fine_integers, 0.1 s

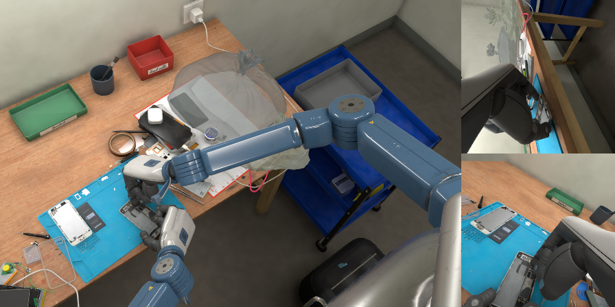R 739 135 24, -7 25 -96, 97 26 0, 0, tips 29 62 114, 24 68 177, 9 62 106, -14 57 94, -31 55 85. L 639 126 19, 73 19 -66, -26 96 -1, 38, tips 19 -24 176, 21 -105 178, 9 -62 94, -14 -59 84, -30 -58 76. Camera 178 408 1323, 35 -40 -85, -59 -79 13
73851,13452,2384,-17782,-23141,-2346,0,2937,6235,11442,2444,6762,17675,870,6193,10554,-1397,5747,9387,-3134,5538,8470,63878,12619,1924,-3082,22753,1315,3824,1945,-2434,17605,2101,-10533,17803,874,-6241,9396,-1411,-5934,8394,-3040,-5763,7599

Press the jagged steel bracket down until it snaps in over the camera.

73956,13394,2849,-17784,-23139,-2340,0,2933,6249,11449,2372,6787,17682,868,6193,10545,-1423,5697,9443,-3129,5540,8461,63860,12646,1684,-3089,22789,1323,2353,2176,-3014,17554,2201,-9924,17738,872,-6243,9384,-1467,-5913,8442,-2973,-5757,7595
